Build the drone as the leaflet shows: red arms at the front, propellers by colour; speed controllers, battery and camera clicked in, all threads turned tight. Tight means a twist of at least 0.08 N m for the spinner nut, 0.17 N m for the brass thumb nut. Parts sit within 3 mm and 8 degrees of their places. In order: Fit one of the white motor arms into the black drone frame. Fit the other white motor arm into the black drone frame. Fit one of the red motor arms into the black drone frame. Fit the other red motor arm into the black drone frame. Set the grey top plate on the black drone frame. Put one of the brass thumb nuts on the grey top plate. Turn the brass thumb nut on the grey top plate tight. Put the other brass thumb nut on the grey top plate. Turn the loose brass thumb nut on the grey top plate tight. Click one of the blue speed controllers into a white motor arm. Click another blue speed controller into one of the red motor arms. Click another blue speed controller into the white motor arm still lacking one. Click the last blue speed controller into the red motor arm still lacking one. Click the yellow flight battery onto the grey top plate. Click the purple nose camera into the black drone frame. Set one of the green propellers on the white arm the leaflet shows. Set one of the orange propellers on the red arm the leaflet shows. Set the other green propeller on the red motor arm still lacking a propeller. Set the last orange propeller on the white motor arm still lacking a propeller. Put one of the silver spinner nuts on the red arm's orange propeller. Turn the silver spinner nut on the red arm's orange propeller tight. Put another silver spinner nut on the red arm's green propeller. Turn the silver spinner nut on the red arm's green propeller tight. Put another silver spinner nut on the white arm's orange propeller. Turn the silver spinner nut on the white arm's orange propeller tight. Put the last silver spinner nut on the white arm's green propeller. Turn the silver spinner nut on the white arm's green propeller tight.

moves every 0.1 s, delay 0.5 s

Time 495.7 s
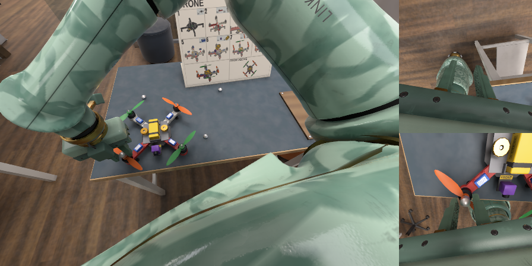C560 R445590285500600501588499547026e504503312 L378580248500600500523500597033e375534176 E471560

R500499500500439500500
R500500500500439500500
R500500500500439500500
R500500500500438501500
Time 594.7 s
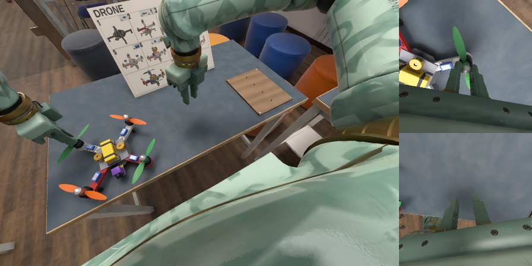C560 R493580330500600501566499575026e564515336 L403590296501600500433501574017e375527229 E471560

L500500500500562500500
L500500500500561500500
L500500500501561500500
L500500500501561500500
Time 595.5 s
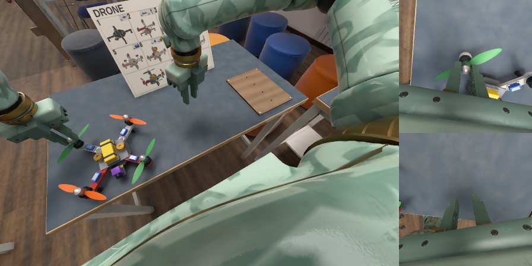C560 R493580330500600501566499575026e564515336 L403590296501600500587500549017e375539229 E471560

L500500500500485500500
L500499499500464500500
L501499499500449500500
L501499499500442500500
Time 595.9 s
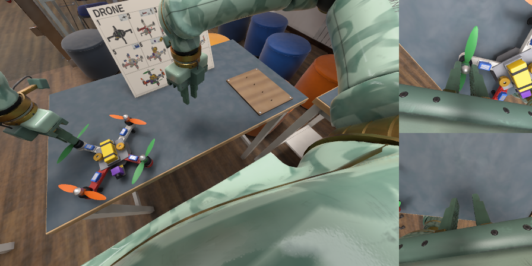C560 R493580330500600501566499575026e564515336 L403590296501600500596499471017e375544229 E471560

L501499500500440500500
L500499500500439500500
L500499499500439500500
L500499499500440500500
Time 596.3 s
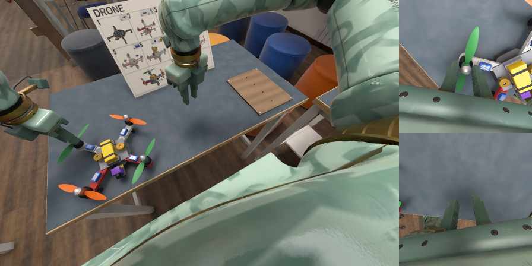C560 R493580330500600501566499575026e564515336 L403590296501600500599499487026e375543229 E471560

L500499500500440500500
L500499500500440500500
L501499499500440500500e501483501
L501499499500440500500
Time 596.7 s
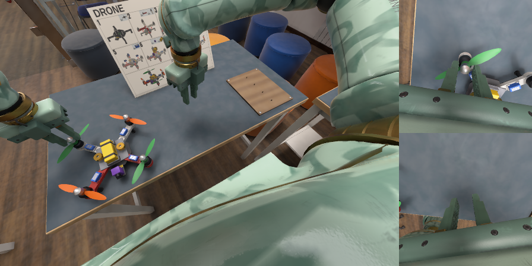C560 R493580330500600501566499575026e564515336 L404590296501600500574499567026e374537229 E471560

L501499500500440500500
L500500500500440499500
L500500500500440499500
L500499499500440500500
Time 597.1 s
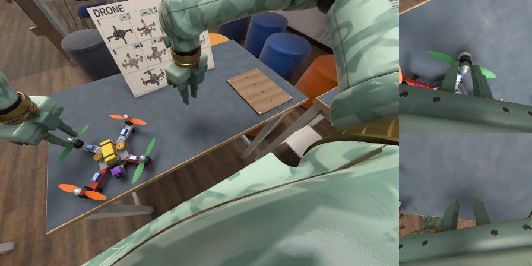C560 R493580330500600501566499575026e564515336 L403590296500600500496500600026e374532229 E471560

L501499499500443500500
L501499499500456500500
L500499500500471500500
L500500500500485500500
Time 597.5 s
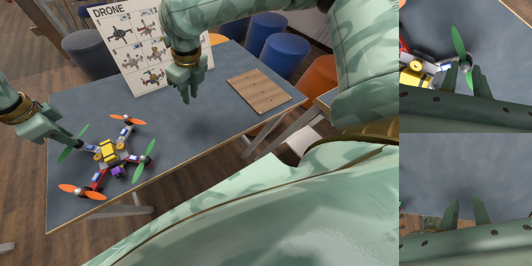C560 R493580330500600501566499575026e564515336 L404590296501600500421500561026e375526229 E471560

hold
hold
L500499499
L500499499500502500485
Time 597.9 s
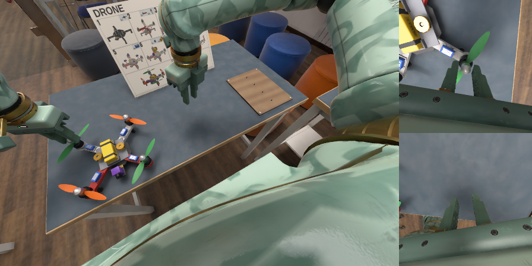C560 R493580330500600501566499575026e564515336 L404590296501600500401501487026e376521230 E471560

L500499500500509500500
L501500500500520500500
L500500500500535500500
L500500500500548500500
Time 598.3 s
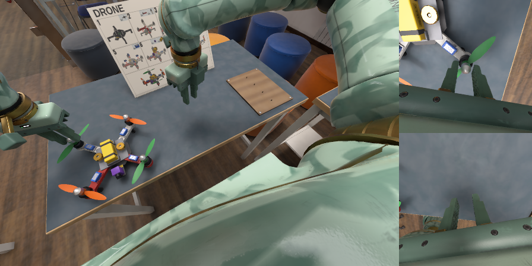C560 R493580330500600501566499575026e564515336 L404590296501600500404501473026e376520230 E471560

L500500500500555500500
L500500500500557500500
L500500500500556500500e499510500
L500500500501556500500
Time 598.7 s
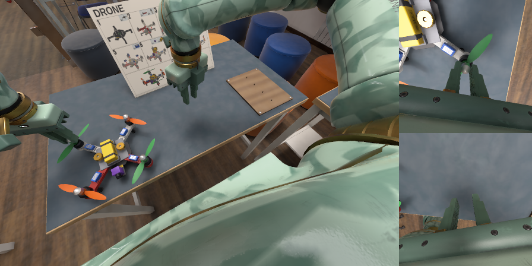C560 R493580330500600501566499575026e564515336 L403590296501600500401501487017e376521230 E471560

L500500500501556500500
L500500500500557500500
L500500500500557500500
L500500500501556500500
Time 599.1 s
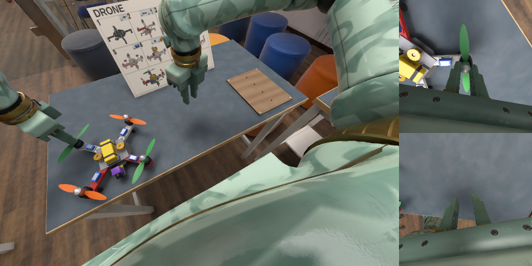C560 R493580330500600501566499575026e564515336 L404590296501600500419501559017e375527230 E471560

L500500500501556500500
L500500500501556500500
L500500500500556500500
L500500500500554500500
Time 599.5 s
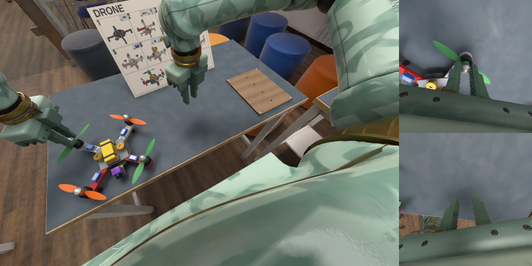C560 R493580330500600501566499575026e564515336 L403590296501600500488500599017e374531229 E471560

L500500500501542500500
L500500500501527500500
L500500500500520500500
L500500500500519500500
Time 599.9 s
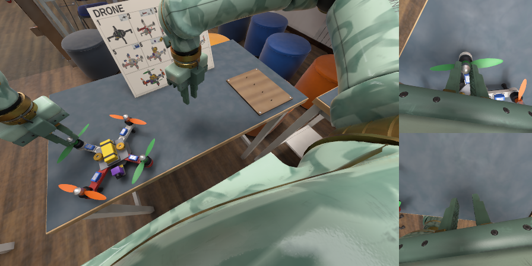C560 R493580330500600501566499575026e564515336 L403590296501600500565499576017e374537229 E471560

L500500500500519500500
L500500500500518500500
L500500500500493500500
hold
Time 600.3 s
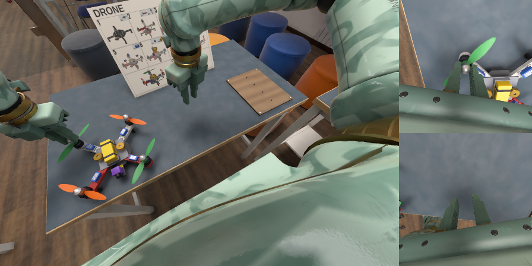C560 R493580330500600501566499575026e564515336 L403590296501600500597499525017e375540229 E471560

hold
hold
hold
L500500499500511500500
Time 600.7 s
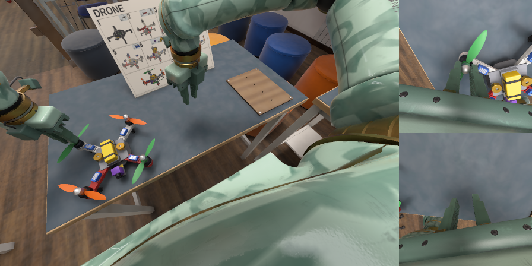C560 R493580330500600501566499575026e564515336 L403590296501600500600499498017e375542229 E471560

L500500499500523500500
L500500499500529500500
L500500499500527500500
L500500500500517500500
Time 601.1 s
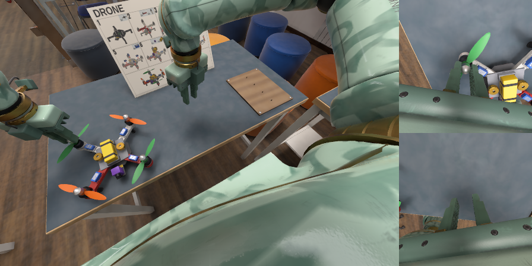C560 R493580330500600501566499575026e564515336 L403590296501600500599499510017e375541229 E471560

L500500500500507500500
hold
hold
hold
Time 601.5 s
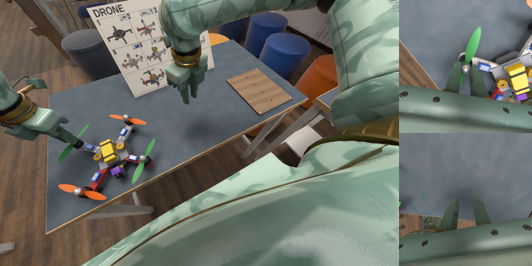C560 R493580330500600501566499575026e564515336 L403590296501600500598499480017e375543229 E471560

L500500500500508500500
L500500500500517500500
L500499499500521500500
L500499499500520500500
L500499500500512500500
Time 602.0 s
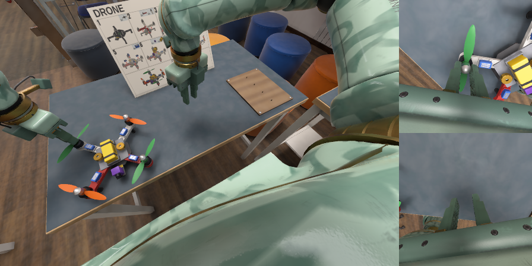C560 R493580330500600501566499575026e564515336 L403590296501600500595499469017e375544229 E471560

hold
hold
L500500500501509500500
L500500500501517500500
